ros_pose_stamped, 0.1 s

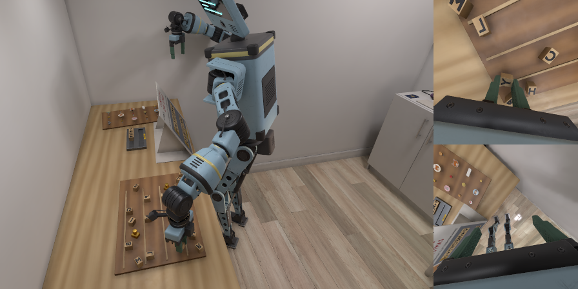R 480 -184 357, 0 0 -100, 0 -100 0, 110. L -94 811 43, -1 0 -100, 6 -100 0, 24. Base. Camera -423 1307 849, 32 -77 -56, -92 -40 2
right_pose: {position: {x: 0.4805, y: -0.1842, z: 0.3567}, orientation: {x: -1.000, y: 0.000, z: 0.000, w: 0.000}}
right_gripper: {position: 0.1100}
left_pose: {position: {x: -0.0939, y: 0.8108, z: 0.0430}, orientation: {x: -1.000, y: -0.029, z: 0.005, w: 0.001}}
left_gripper: {position: 0.0241}
base: {forward: 0.0000, left: 0.0000, turn_left: 0.000}

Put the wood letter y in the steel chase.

right_pose: {position: {x: 0.4804, y: -0.1846, z: 0.3567}, orientation: {x: -1.000, y: 0.000, z: 0.000, w: 0.001}}
left_pose: {position: {x: -0.0867, y: 0.8053, z: 0.0692}, orientation: {x: -1.000, y: -0.023, z: 0.005, w: 0.001}}
left_gripper: {position: 0.0181}
base: {forward: -0.0001, left: 0.0001, turn_left: 0.000}
